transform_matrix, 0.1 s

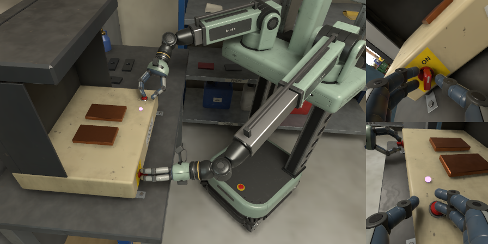R 628 -240 139, 73 37 -58, 54 -83 15, 23, tips 0 -21 145, 12 20 146, -12 20 147. L 828 33 68, 69 -69 -21, -60 -40 -69, 23, tips 0 21 145, 12 -19 146, -12 -19 146. Camera 1079 495 775, -48 -55 -68, -77 64 2
right matrix: 0.424 0.540 0.727 0.628 0.418 -0.829 0.372 -0.240 0.803 0.146 -0.577 0.139; gripper: 0.023; thumb: 0.000 -0.021 0.145; index: 0.012 0.020 0.146; middle: -0.012 0.020 0.147
left matrix: -0.394 -0.604 0.692 0.828 -0.605 -0.396 -0.690 0.033 0.692 -0.691 -0.210 0.068; gripper: 0.023; thumb: 0.000 0.021 0.145; index: 0.012 -0.019 0.146; middle: -0.012 -0.019 0.146

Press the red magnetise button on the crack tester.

right matrix: 0.425 0.540 0.726 0.627 0.417 -0.829 0.373 -0.240 0.804 0.144 -0.577 0.142; gripper: 0.024; index: 0.012 0.020 0.147
left matrix: -0.393 -0.606 0.692 0.828 -0.604 -0.397 -0.691 0.033 0.693 -0.690 -0.210 0.069; gripper: 0.021; thumb: 0.000 0.019 0.146; index: 0.012 -0.017 0.146; middle: -0.012 -0.017 0.146
